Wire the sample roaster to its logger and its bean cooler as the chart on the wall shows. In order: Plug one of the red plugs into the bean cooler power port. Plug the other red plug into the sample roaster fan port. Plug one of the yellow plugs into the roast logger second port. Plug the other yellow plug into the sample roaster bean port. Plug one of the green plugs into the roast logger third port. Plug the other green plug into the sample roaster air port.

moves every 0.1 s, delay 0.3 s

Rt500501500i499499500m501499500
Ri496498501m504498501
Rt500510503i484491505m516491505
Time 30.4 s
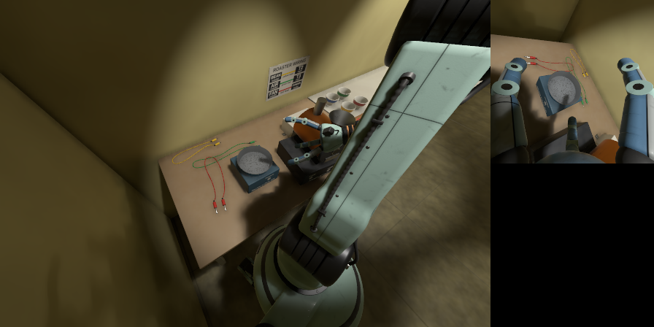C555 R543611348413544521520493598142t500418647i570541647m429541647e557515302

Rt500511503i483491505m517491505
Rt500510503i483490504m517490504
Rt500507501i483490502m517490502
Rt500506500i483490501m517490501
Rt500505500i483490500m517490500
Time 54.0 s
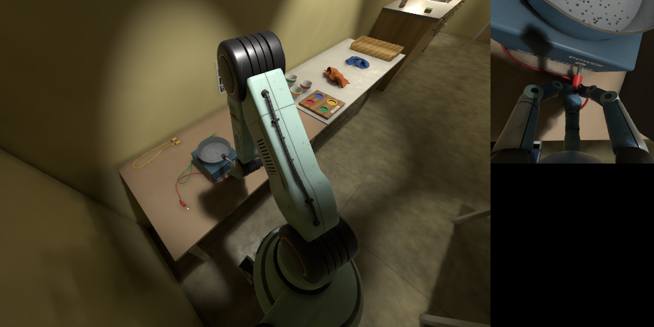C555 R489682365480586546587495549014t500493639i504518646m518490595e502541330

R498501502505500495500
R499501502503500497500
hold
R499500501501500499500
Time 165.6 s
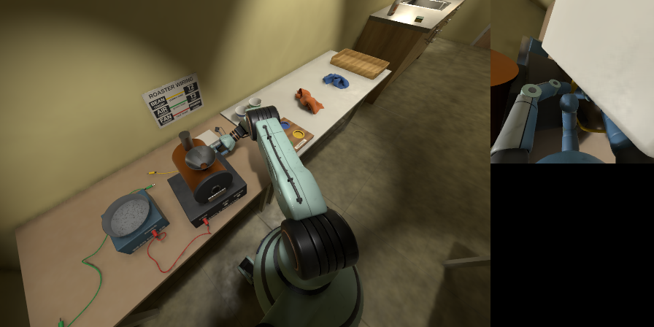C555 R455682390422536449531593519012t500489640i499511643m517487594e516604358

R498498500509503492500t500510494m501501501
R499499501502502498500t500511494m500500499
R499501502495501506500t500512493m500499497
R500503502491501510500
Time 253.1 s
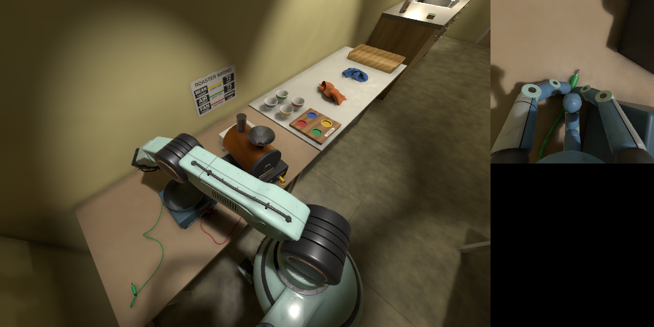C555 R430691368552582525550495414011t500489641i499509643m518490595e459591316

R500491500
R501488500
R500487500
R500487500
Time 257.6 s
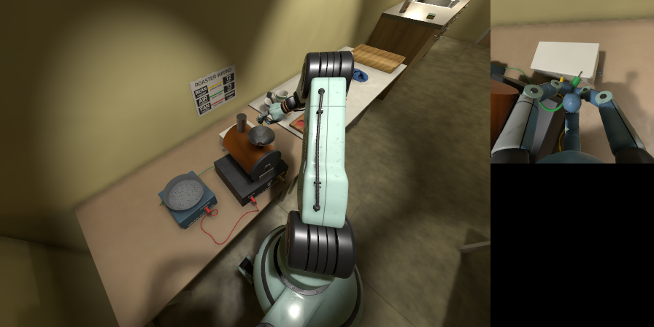C555 R522656424427567513563559550010t500491641i498509643m518490595e550562351

R500521500
R500511500
hold
hold
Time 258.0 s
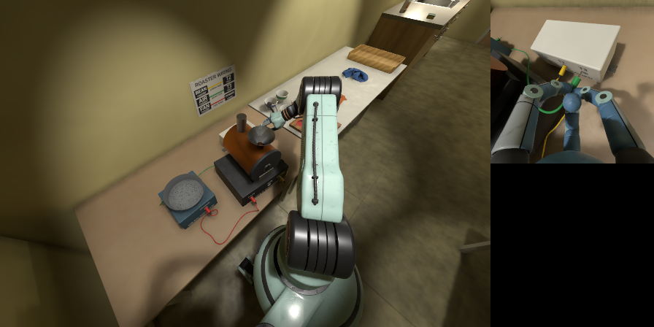C555 R522668423424565504555562556010t500491641i497509643m518490595e552574355

hold
R498509500500497501500
R496517501500493501500
R495520501500493501500
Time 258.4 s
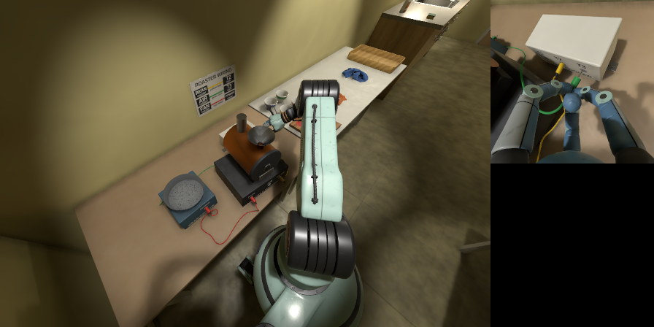C555 R522670423424565504555561556010t500491641i497509643m518490595e552574356

R495519500500495501500
R495516499500497501500
R495513500
R496508500
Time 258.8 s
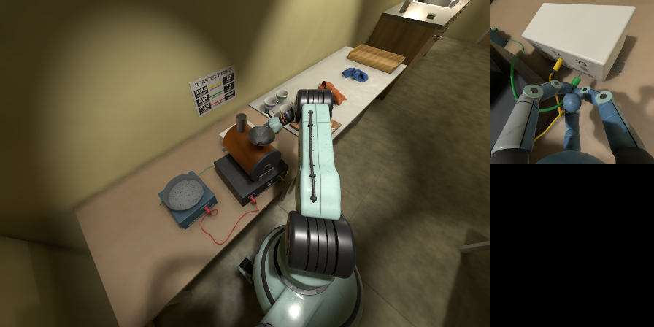C555 R520678423423564497549562561010t500490641i497509643m518490595e552585358

hold
R500500500
hold
hold
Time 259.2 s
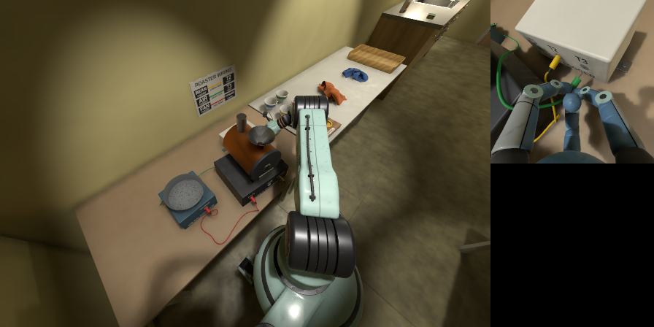C555 R519681423423563496548563561010t500490641i497509642m518490595e552588359

hold
R499500503501497501500
R498500504502494501500
R499500502501496501500
R499500501
hold
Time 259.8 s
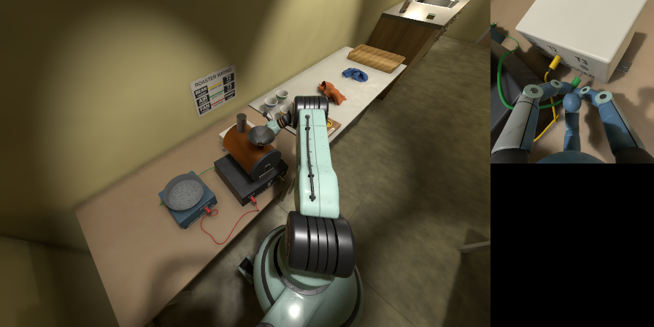C555 R519681423422563494546562564010t500490641i497509642m518490595e552591359

hold
hold
R499501501501499501500
R498501502
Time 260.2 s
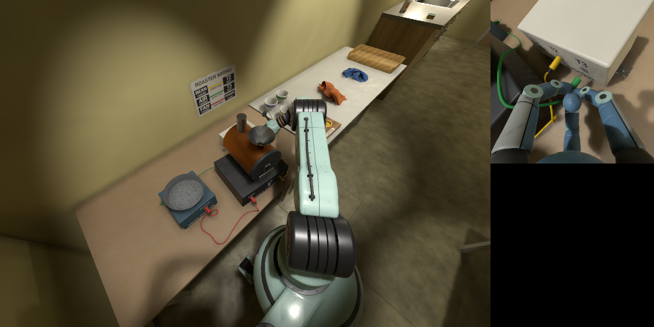C555 R518681423422562493544562565011t500490641i497509642m518490595e552592359

R498500503
R498500503
R498501502
hold
hold
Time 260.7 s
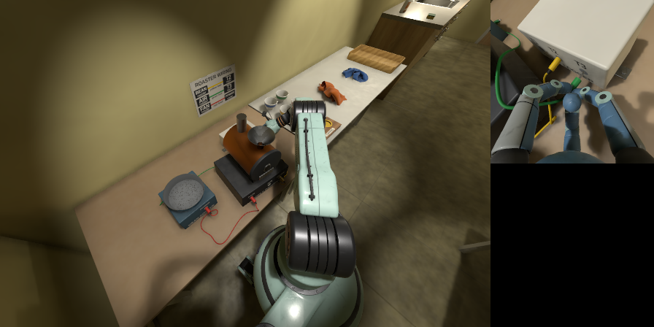C555 R518681424422562492543562566011t500490641i496509642m518490595e551593359

R498500501504500496500
R497499501508500492500
R497499500509500491500
R498499500507500492500
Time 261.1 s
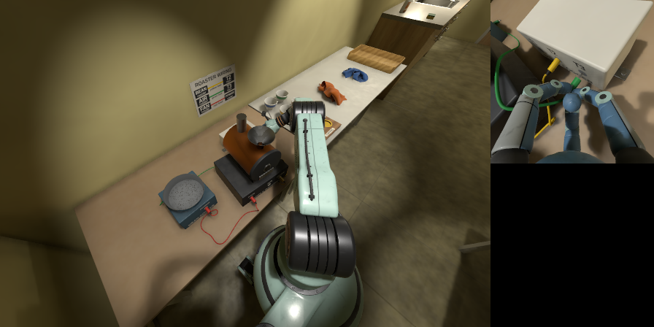C555 R517681425423564494544560567010t500490641i496509642m518490595e550591359

R498500502501500498500
R498501503494500506500
R499502504491500509500
R500502504490500510500
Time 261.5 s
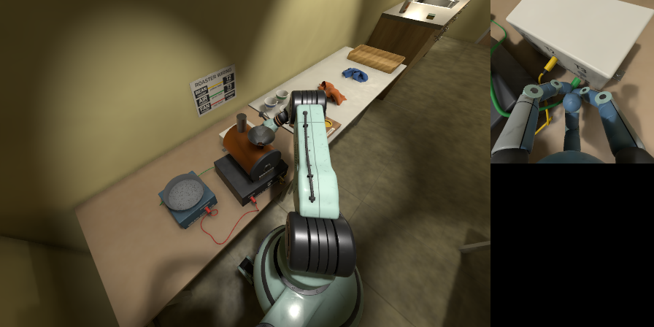C555 R517681425429570500549550572011t500490641i496509642m518490595e548583359

R499502504491500510500
R499502503491500510500
R499502504490501511500
R499503503491501510500
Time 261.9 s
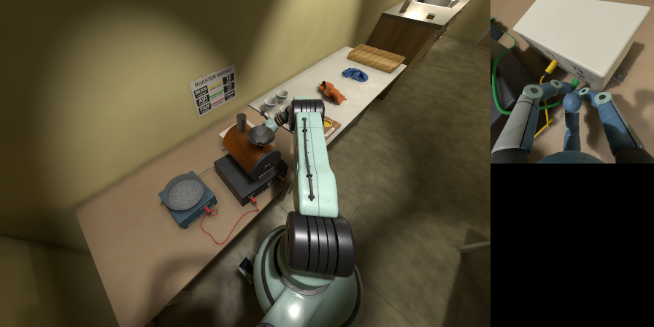C555 R516681426421561491542564565011t500490641i495508641m518490595e552599360

R499502501495500506500
R499501500498500503500
hold
hold
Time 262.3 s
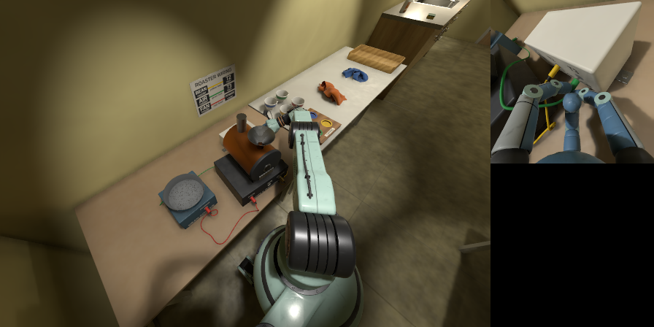C555 R516681426414548484533576556011t500490641i494508641m518490595e555620357

Rt500492500i500499500
Rt500494498i499500500
Rt500492501i503497501
Rt500493500i507494501
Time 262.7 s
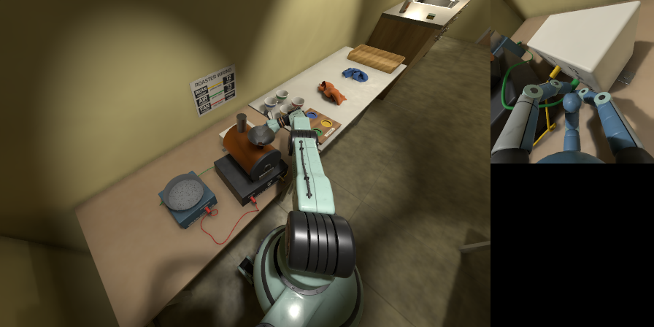C555 R516681426413547484531577555011t500490641i494508641m518490595e555622356

Rt500491501i509495501
R500500500t500491501i509495501
Rt500490501i509495501
Rt500490501i507494502
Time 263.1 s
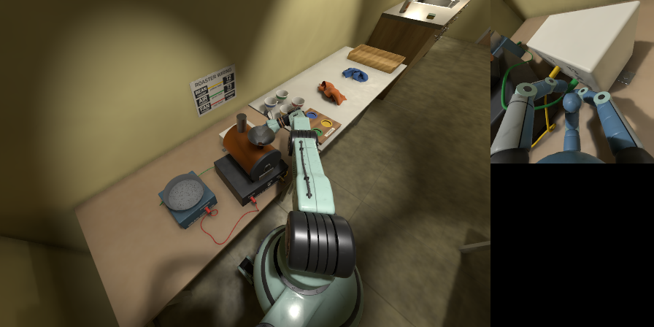C555 R516681426413547484531577555016t500480641i496506641m518490595e555622356

Rt500490501i505493502
Rt500490500i500490500
Rt500490500
Rt500492500i499490500
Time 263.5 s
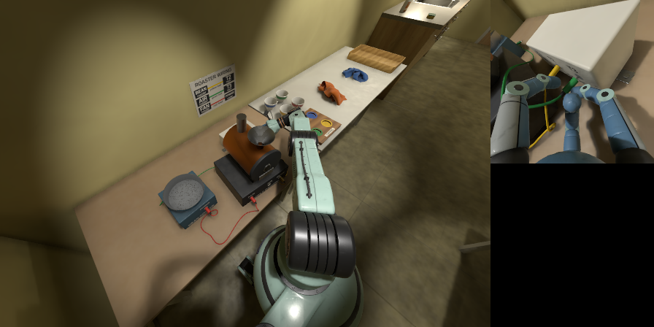C555 R516681426413547484531577555023t500468642i500506641m518490595e555623356

Rt500496500i498489498
R500502501500502501500t500498501i496488496
R504508505499508501500i497488493
R507511505499512501500t500499500i499491495
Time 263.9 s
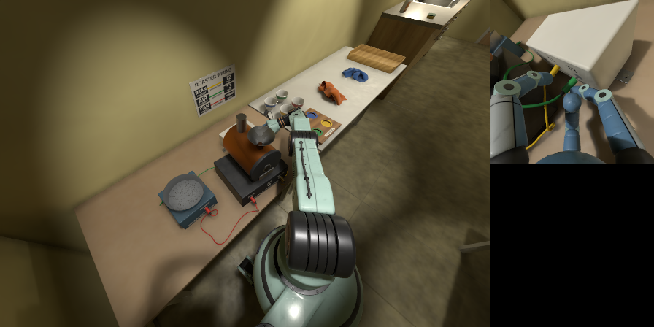C555 R516681426413547484532577555030t500457642i499505643m518490595e555623356

R506507498500513501500t500499500i502501498
R504505491500513501500t500500499i503506502
R503504487500514500500t500501500i503506503
R501503487500511500500t500502500
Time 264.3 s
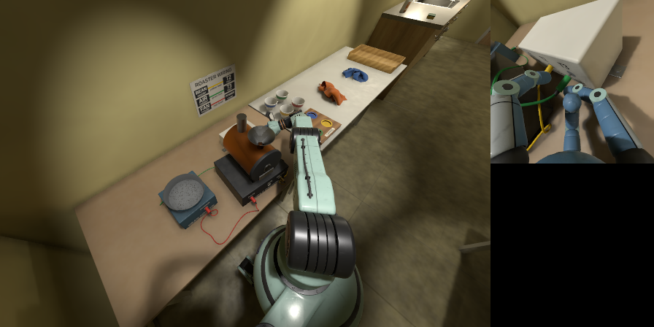C555 R518685428411545495537578550032t500455643i496494638m518490595e557611358

R499498490t500502500i502502502
R498496495
hold
R499500500499500500500t500500499i501500500
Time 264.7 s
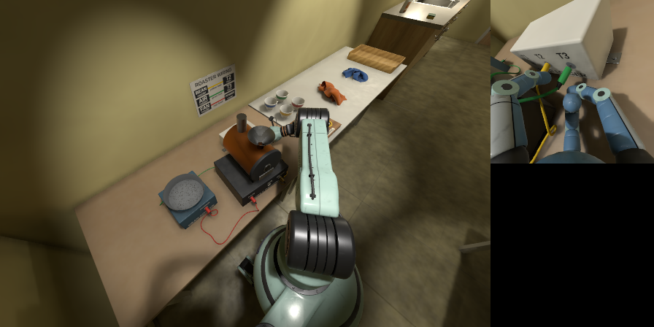C555 R519686424411544511544579543027t500456643i499500641m518490595e557596359

hold
hold
R501500501
Rt500501500
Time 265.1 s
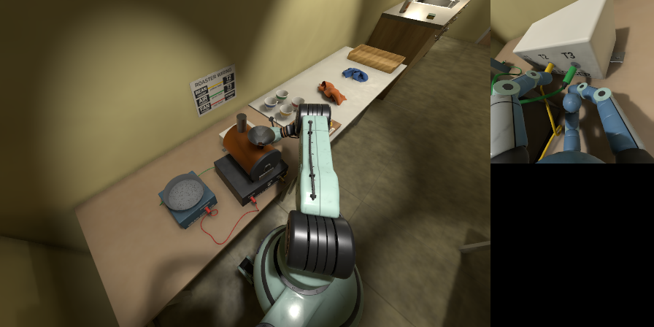C555 R518685423411544511544579543027t500457642i501501641m518490595e556595358

R501499501
R500498501
hold
hold
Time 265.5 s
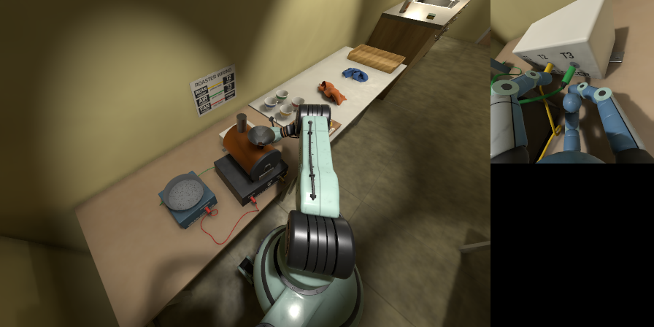C555 R519685424411544511544579543027t500457642i501501641m518490595e556596358

hold
Rt500512499
Rt500516501
Rt500511504
Rt500511503
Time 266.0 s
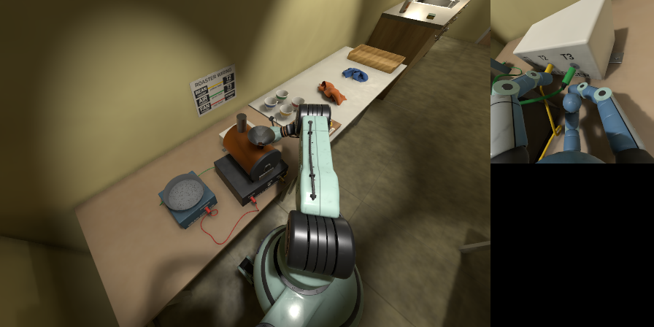C555 R519685424411544511544579543025t500460642i501501641m518490595e556596358

Rt500513501
Rt500516498
Rt500520494
Rt500521491
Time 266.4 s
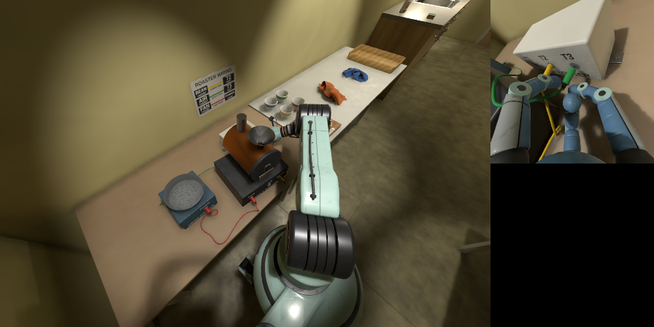C555 R519685424411544511544579543015t500475645i501501641m518490595e556596358

Rt500521491i500497500
Rt500521490i499494499
Rt500520489i499490498
Rt500520489i499486496
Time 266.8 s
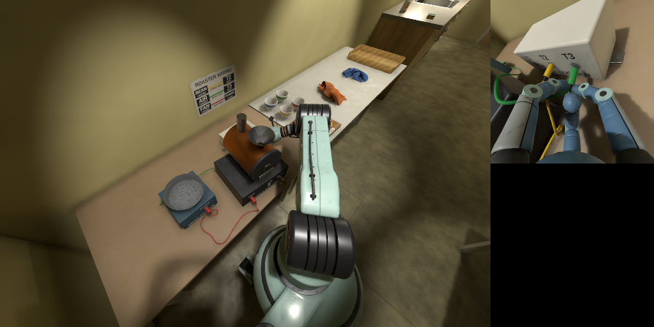C555 R519684423411544510544579543008t500489644i501504642m518490595e556595359

Rt500520489i497485494
R500500502501500498500t500520489i496485492
R499498502502500497500t500506496i500498499
R498497503503501498500t500504497i500498499
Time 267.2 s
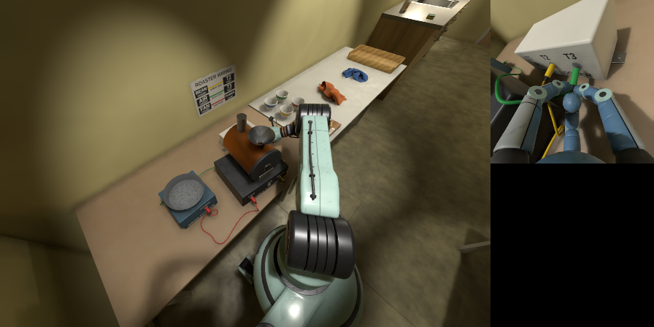C555 R518684423411544510544579543003t500494644i501502642m518490595e556595359

R498497502503501498500t500504497
R498498502t500505496i500496499
hold
hold
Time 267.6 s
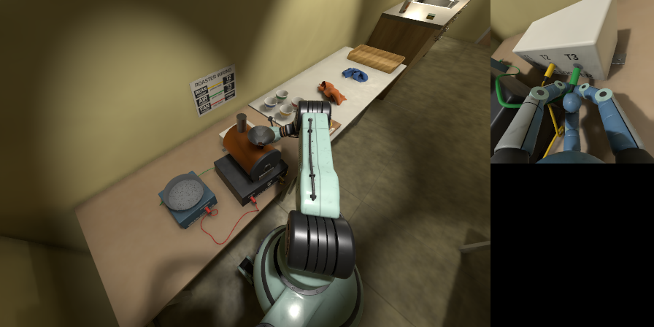C555 R518684423412547512547576545005t500495643i501505643m518490595e555591359

Rt500490501
Rt500489502
Rt500489501
Rt500489501i501494499
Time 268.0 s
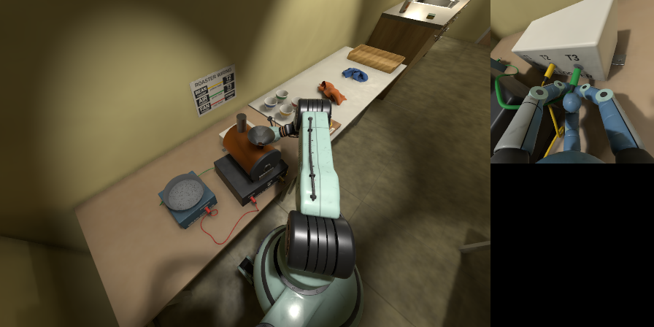C555 R517684423413547513547575546006t500493643i501505643m518490595e555591359

Rt500489500i503492499
Rt500489500i505490499
Rt500492499i506490498
Rt500497499i507490499
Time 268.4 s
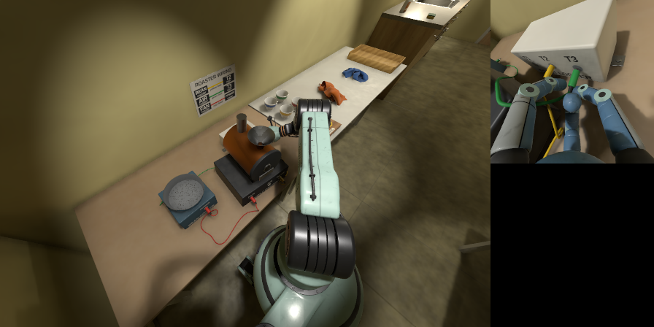C555 R517684423413547513547575546015t500476644i499502641m518490595e555591358

Rt500501498i508491500
Rt500503498i510494503
Rt500503498i512498506
Rt500502498i512500507
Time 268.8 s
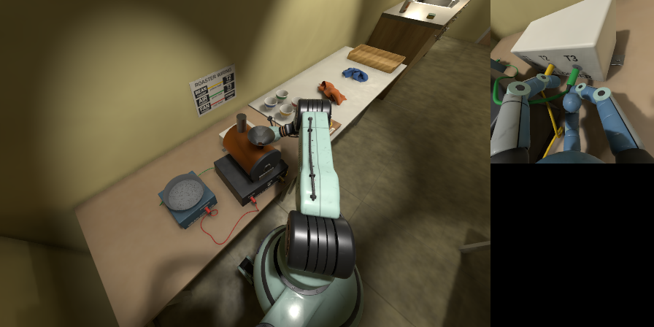C555 R518684423413547513547575545019t500471643i499497639m518490595e555591358

Ri512503507
R499498501499500501500i512505508
R500498501498500502500t500501499i513507508
R501499501498500502500i514507507
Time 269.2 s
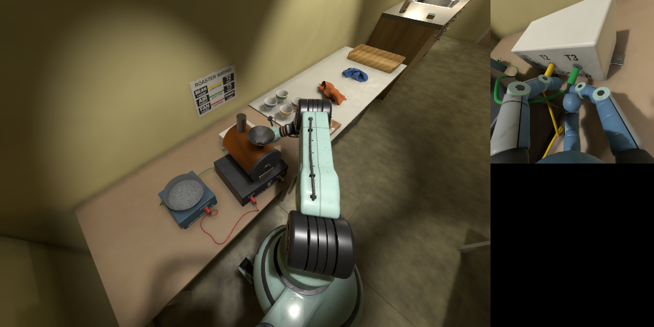C555 R518684423413547513547575546016t500474641i500498640m518490595e555591358

R501499501498500502500
Ri510500502
R501500500499500501500i498493496
Ri488490492
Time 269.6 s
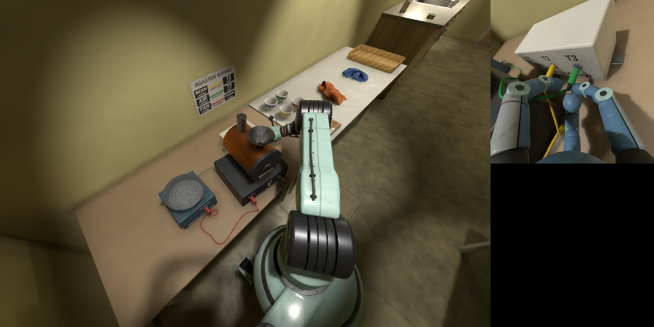C555 R518683423411545511545578543022t500475640i509506647m518490595e556592358

Ri486491491
Ri486494491
Ri486495491
Ri489497494
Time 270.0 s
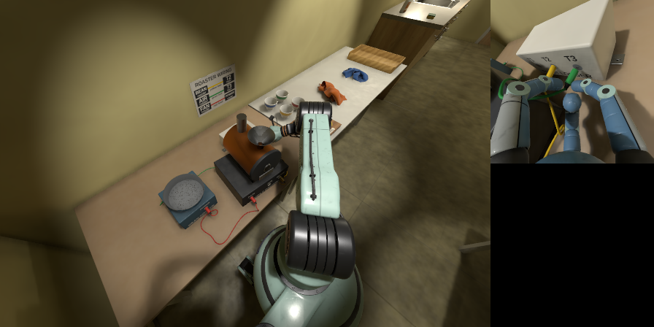C555 R519683423411544511544579542017t500475640i504501642m518490595e556593358

Ri495500500
Ri504503505
Ri509504506
Ri510503506
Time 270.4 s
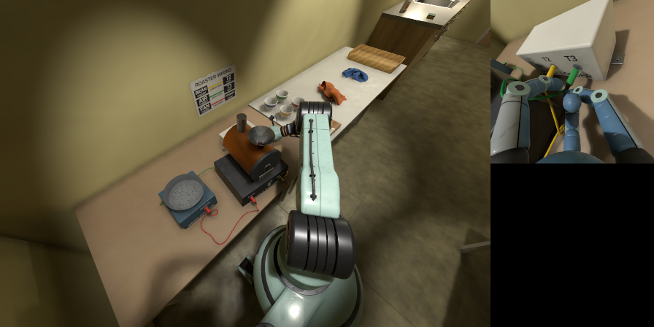C555 R519683423411544511544579543021t500475640i491497636m518490595e556593358

Ri513502506
Ri514502506
Ri513502504
hold
